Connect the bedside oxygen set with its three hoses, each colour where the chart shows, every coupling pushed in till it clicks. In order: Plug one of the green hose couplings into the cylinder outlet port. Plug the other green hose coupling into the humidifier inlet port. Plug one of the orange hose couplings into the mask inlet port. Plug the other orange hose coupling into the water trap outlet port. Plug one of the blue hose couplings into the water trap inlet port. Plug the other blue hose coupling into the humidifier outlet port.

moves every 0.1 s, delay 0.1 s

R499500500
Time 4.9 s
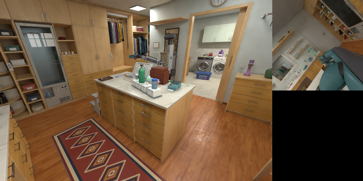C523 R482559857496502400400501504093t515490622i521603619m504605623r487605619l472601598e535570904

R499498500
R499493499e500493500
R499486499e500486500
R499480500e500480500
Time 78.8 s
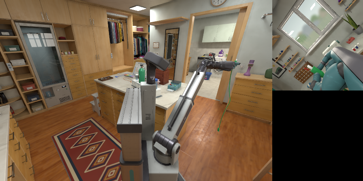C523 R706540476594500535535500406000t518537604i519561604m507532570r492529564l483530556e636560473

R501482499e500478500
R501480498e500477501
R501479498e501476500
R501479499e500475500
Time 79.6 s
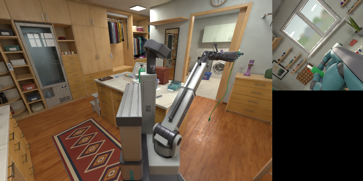C523 R705522476594500535535500406000t518537604i519561604m507532570r492529564l483530556e636542473

R501485498e500482501
R501483499e500479500
R501482499e500478501
R501480499e501477501
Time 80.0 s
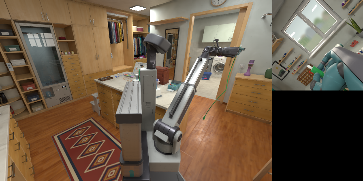C523 R705514476594500535535500406000t518537604i519561604m507532570r492529564l483530556e636534473

R501479499e501476501
R502479498e501476501
R502480498e501477501
R501481498e500477500
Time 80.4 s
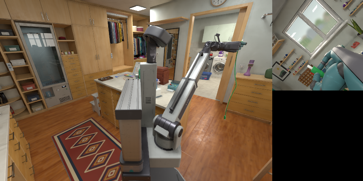C523 R705504476594500535535500406000t518537604i519561604m507532570r492529564l483530556e636525473

R501480499e500476500
R501480499e501477501
R501483499e500479501
R501486498e500482500
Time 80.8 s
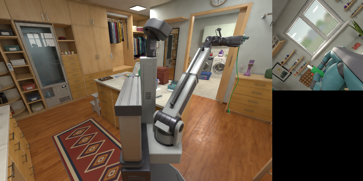C523 R705495476594500535535500406000t518537604i519561604m507532570r492529564l483530556e636516473

R502489498e501486501
R502493499
R501496499e500492501
hold
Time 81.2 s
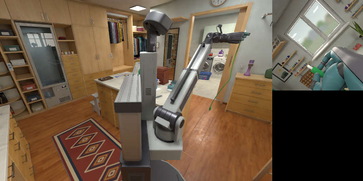C523 R705491476594500535535500406000t518537604i519561604m507532570r492529564l483530556e636512473

hold
hold
hold
R502500498
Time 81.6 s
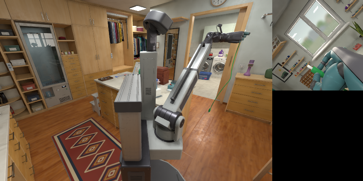C523 R705491476594500535535500406000t518537604i519561604m507532570r492529564l483530556e636512472

R502496498e501493501
R502490499e501487501
R501484499e501481501
R501479498e500476501
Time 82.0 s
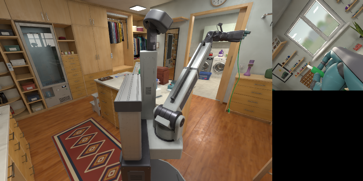C523 R706487476594500535535500406000t518537604i519561604m507532570r492529564l483530556e636508473

R501477498e500474501
R501478499e501475501
R501480499e501477501
R502480498e501476500
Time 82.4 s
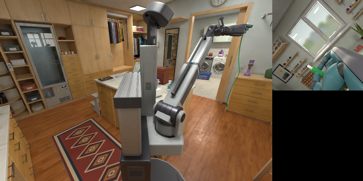C523 R705477476594500535535500406000t518537604i519561604m507532570r492529564l483530556e636497473

R502480498e501477501
R501480499e501477501
R501480499e500477501
R502485498e501482501
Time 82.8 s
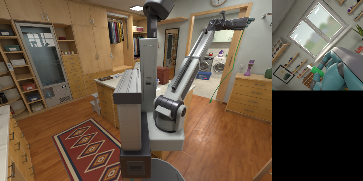C523 R705468476594500535535500406000t518537604i519561604m507532570r492529564l483530556e636488473

R502491498e501487501
R502486499e500482501
R501480499e500476501
R501481498e500477500
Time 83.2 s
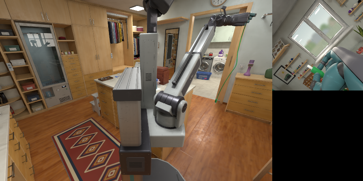C523 R705461476594500535535500406000t518537604i519561604m507532570r492529564l483530556e636481473

R501487498e500483500
R502495498
hold
Rt501513491
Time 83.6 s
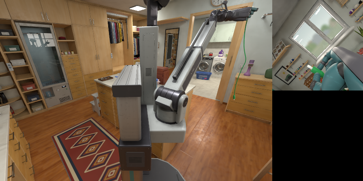C523 R705456476594500535535500406000t518537604i519561604m507532570r492529564l483530556e636478472

hold
hold
hold
B499499502
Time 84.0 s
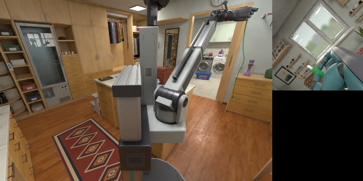C523 R705456476594500535535500406000t518537604i519561604m507532570r492529564l483530556e636477472

B495497509
B489494520
B484490530
B479487540
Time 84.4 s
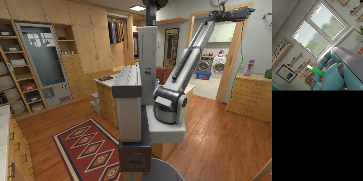C523 R699456482592501539539500408000t518537604i519561604m507532570r492529564l483530556e627477475

B474484549
B469481557
B466479564
B463477569
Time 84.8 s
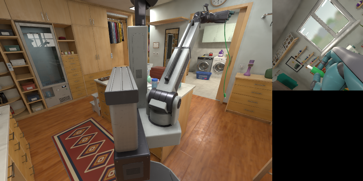C523 R671456498585500553553500415000t518537604i519561604m507532570r492529564l483530556e599477480

B460474574
B459473578
B458473579
B458473579
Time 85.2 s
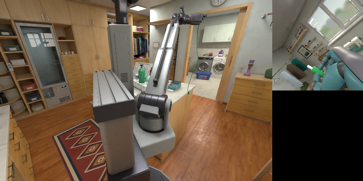C523 R626456513571500570570500429000t518537604i519561604m507532570r492529564l483530556e560477480

R502501500 B459473578
B460474576
B462475572
B465477565
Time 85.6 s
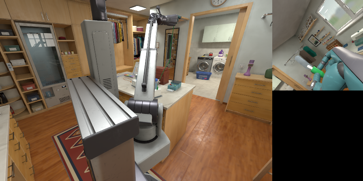C523 R579456518553500585585500447000t518537604i519561604m507532570r492529564l483530556e522477471

B469480559
B473483552
B477486542
B483490532
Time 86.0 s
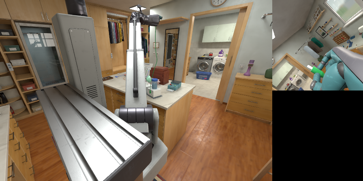C523 R542455513537500593593500463000t518537604i519561604m507532570r492529564l483530556e499477460

B488493523
B494496513
B498500504
B500505500
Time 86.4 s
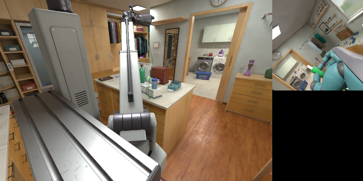C523 R533456512532500595595500468000t518537604i519561604m507532570r492529564l483530556e495478459

B501509499
B501512498
B501515497
B502519497
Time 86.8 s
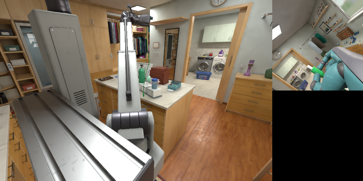C523 R530456515532500595595500468000t518537604i519561604m507532570r492529564l483530556e491478462

B502523497
B502527496
B503530495
B503534495
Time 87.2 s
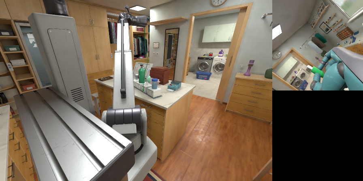C523 R524456522533500594594500467000t518537604i519561604m507532570r492529564l483530556e485478471

B503537495
B503541495
B504544495
B504547494
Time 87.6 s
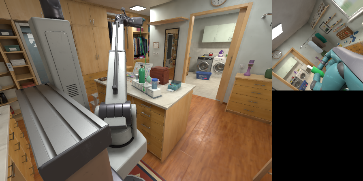C523 R515456533534500594594500466000t518537604i519561604m507532570r492529564l483530556e474478483

B504549494
B505552493
B505555493
B505557493
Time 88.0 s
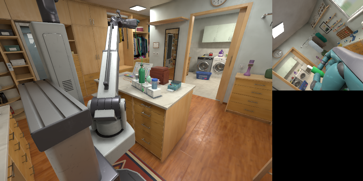C523 R504456549536500593593500464000t518537604i519561604m507532570r492529564l483530556e462478500

B505558493
B505559492
B506561492
B507563492
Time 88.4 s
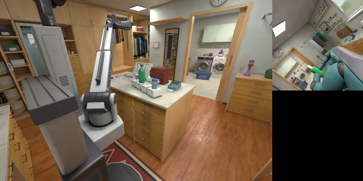C523 R491456567538501592592500462000t518537604i519561604m507532570r492529564l483530556e447478519

B507564492
B507564492
B507564492
B507565492
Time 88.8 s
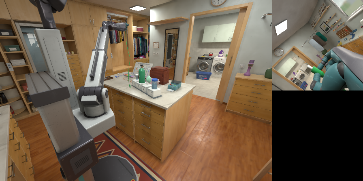C523 R477456588541501591591500459000t518537604i519561604m507532570r492529564l483530556e430477539

B507564492
B506564492
B505563492
B504563492
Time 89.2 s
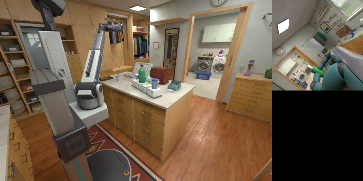C523 R464456609543501590590500457000t518537604i519561604m507532570r492529564l483530556e415477560

B504562492
B504560492
B504558492
B504557493
